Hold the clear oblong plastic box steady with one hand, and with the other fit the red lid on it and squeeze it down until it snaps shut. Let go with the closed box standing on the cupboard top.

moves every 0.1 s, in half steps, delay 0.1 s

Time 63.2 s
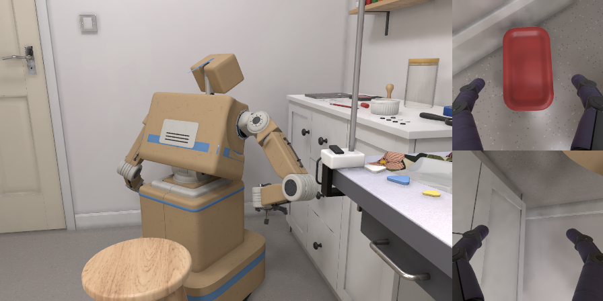C514 R548658622524560576405500530107t500438646i500562647e558594526 L397706728521585548592499460116t500567646i500434647e383613648

L508548519i500503501
L509554520t500493501i500512502
L506550518t500501500i500503500
L504540511t500495501i500511501
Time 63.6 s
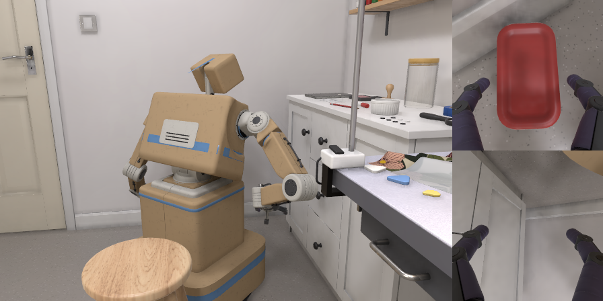C514 R548658622524560576405500530107t500438646i500562647e558594526 L398715731521585549592500460107t500562646i500439648e387617656

L502526507t500503499i500494498
L500512503i500494499
hold
hold
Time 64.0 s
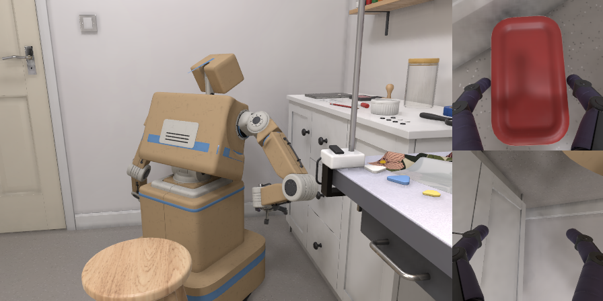C514 R548658622524560576405500530107t500438646i500562647e558594526 L399721733521585549592500460107t500563646i500439647e390619663

L500498500
Lt500491500i500505500
Lt500485500i500511500
Li500511500
Lt500504500i500511500
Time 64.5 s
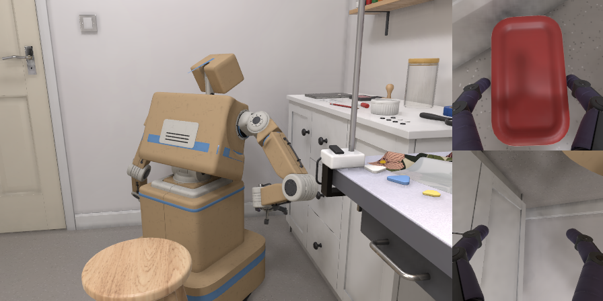C514 R548658622524560576405500530107t500438646i500562647e558594526 L399721733521585549592500460097t500556646i500442647e391619663

Lt500498501i500513501
Lt500487501i500526500
Lt500473500i500533498
hold
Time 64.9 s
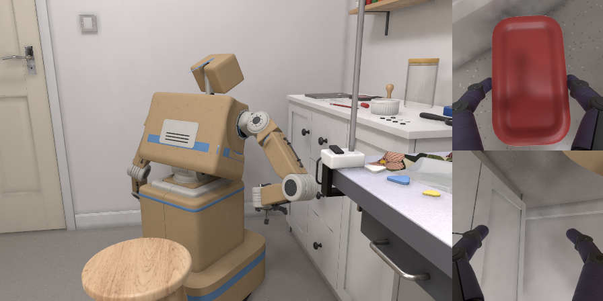C514 R548658622524560576405500530107t500438646i500562647e558594526 L399721733521585549592500461093t500557646i500448647e390619663

Lt500470497i500536495
Lt500471498i500537495
Li500538495
Lt500474498i500539495
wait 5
L500490497
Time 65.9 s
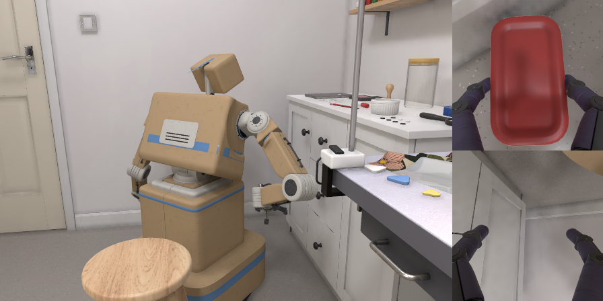C514 R548658622524560576405500530107t500438646i500562647e558594526 L399721733521585549592500461091t500554646i500447647e390619663

L501482496
L503468492
L509454492
L518442484
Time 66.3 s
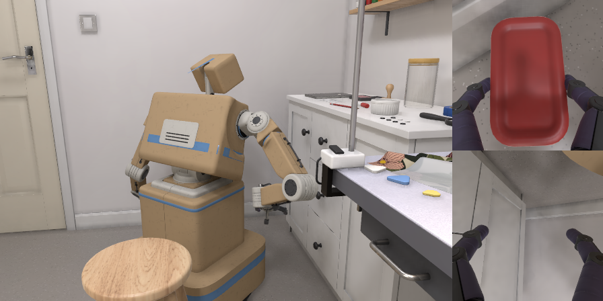C514 R548658622524560576405500530107t500438646i500562647e558594526 L399718732521585549592500461091t500554646i500447647e389618660

L528434481
L535432474
L537432476
L534436476
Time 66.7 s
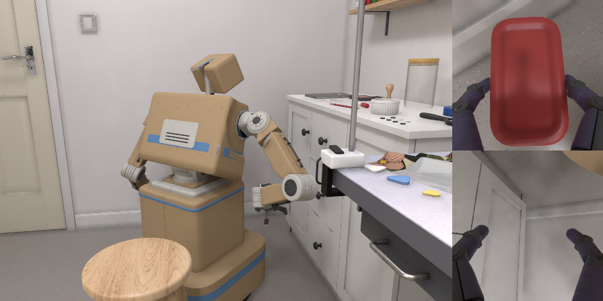C514 R548658622524560576405500530107t500438646i500562647e558594526 L404706728520585549592501461091t500554646i500447647e388615647

L528446481
L520462488
L513476493
hold
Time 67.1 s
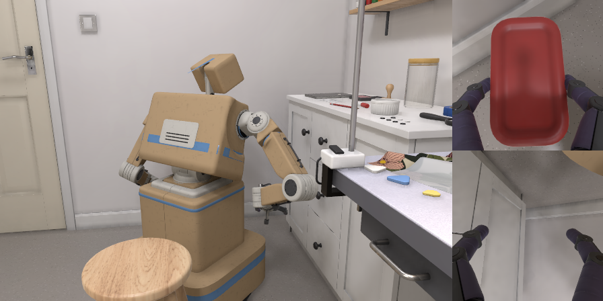C514 R548658622524560576405500530107t500438646i500562647e558594526 L410694724520585549592501461091t500554646i500447647e388612639

hold
L500498500
hold
R500496500
R500492500 L500494500
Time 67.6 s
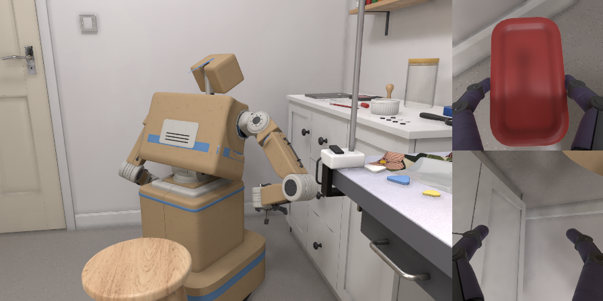C514 R548658622524560576405500530107t500438646i500562647e558594526 L411694724521585549592500461091t500554646i500447647e388612638

R500488500501500498500e494492498 L500488500e500492500
R500480500e491484495 L502480501e501484498
R500474500e489476494 L502472501e504478498
R500468500e494472495 L500468500e505474497
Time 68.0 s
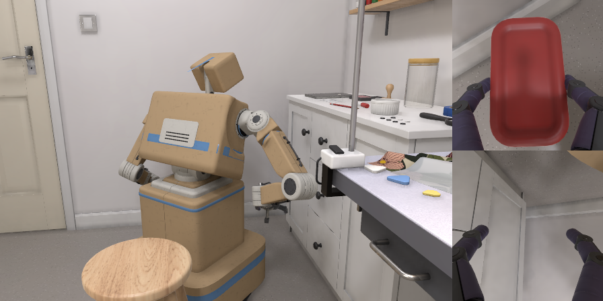C514 R549657622525560576405500530107t500438646i500562647e557593525 L411692724521585549592500461091t500554646i500447647e388610638

R500462500e494466495 L500462500501500498500e502468497
R500454500e494460495 L500454500e502464497
R500448500e493458492 L500448500e501460496
R500442500e495456493 L500442500e499460494
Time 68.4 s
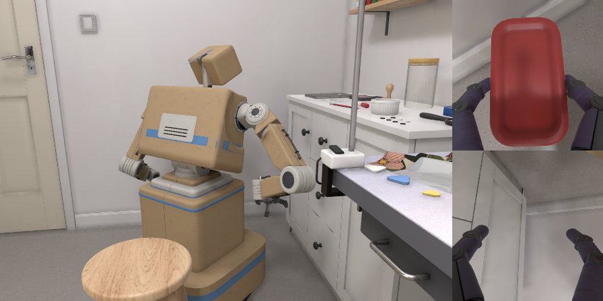C514 R549650622525560576405501530107t500438646i500562647e555586524 L411686724521584549592500461091t500554646i500447647e389604637

R498446499e495458493 L500446500e499460494
R500452500e495460496 L500452500e502462497
R500456500e495460496 L500454500e502462497
R498454499e497460498 L500452500e501460498
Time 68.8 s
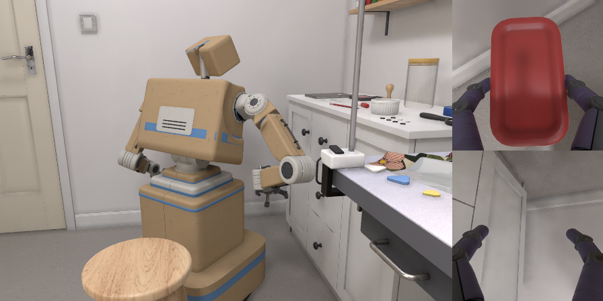C514 R549638622525560576405500530107t500438646i500562647e554577523 L411674725521584549592500461091t500554646i500447647e389596636

R498454499e497458498 L500452500e501460498
R498454499501500498500e497460498 L500456500e502460497
R500452500e495458496 L498454499e502460497
R500452500e497458495 L498452499e501458496
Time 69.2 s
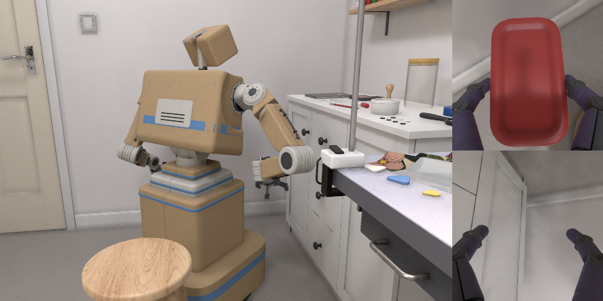C514 R549629622525560576405501530107t500438646i500562647e554568522 L411665725521584549592500460091t500554646i500447647e390588636

R500454500e497458498 L498454499e500460497
R498456499e497460498 L500456500e501460498
R498454499e498458496 L500454500e502460497
R498454499e498458496 L500452500e502460497
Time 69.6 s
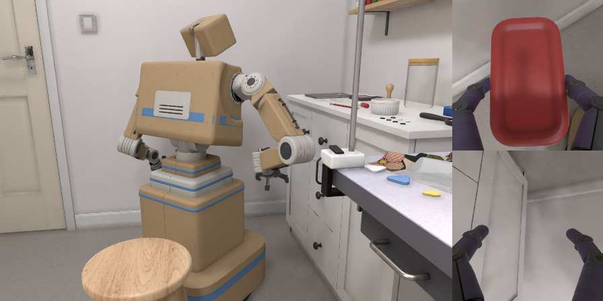C514 R549620622525559577405501530107t500438646i500562647e553560521 L411656725521584549592500461091t500554646i500447647e390580636

R500456500e497458498 L498454499e502460497
R500452500e497456498 L498452499e500458497
R498454499e498458496 L498454499e501458498
R498452499e498456496 L500452500e501458498
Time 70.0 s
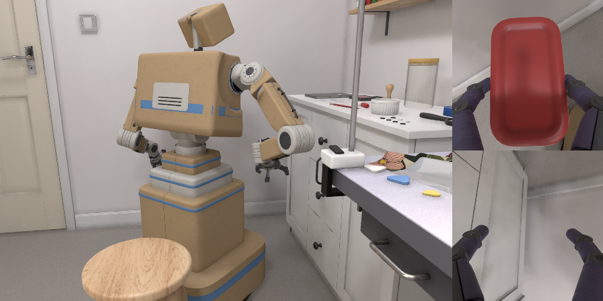C514 R549610622525559577405501530107t500438646i500562647e552551521 L411646724521584549592500461091t500554646i500447647e390571635

R498454499e498456496 L500454500e502458497
R498450499e498456496 L498450499e502458497
R498454499e498458496 L498454499e502460497
R498456499e497458498 L498454499e501460498
